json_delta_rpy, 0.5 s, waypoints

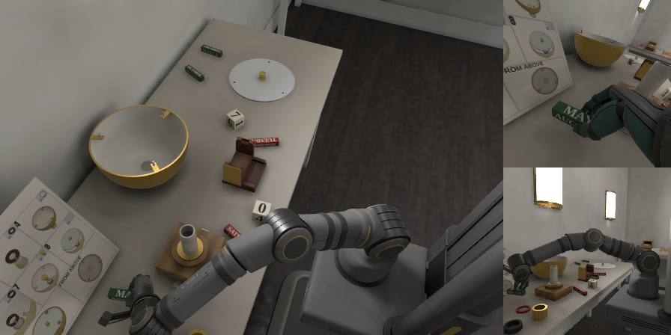R 578 292 836, 49 11 -86, 21 -98 -1, 17, tips 13 23 104, 17 52 105, 3 53 105. Base. Camera 242 508 1759, 16 -59 -79, -94 -33 5

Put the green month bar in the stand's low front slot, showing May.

{"arm": {"position": {"x": -0.3, "y": 0.0, "z": 153.8}, "grip": 0.03, "thumb": {"thumb_x": 1.2, "thumb_y": 14.0, "thumb_z": -3.8}, "index": {"index_x": -0.4, "index_y": -8.9, "index_z": -2.7}, "middle": {"middle_x": 0.2, "middle_y": -3.6, "middle_z": -1.2}}, "base": {"forward": -0.1, "left": -0.1, "turn_left": 0.0}}
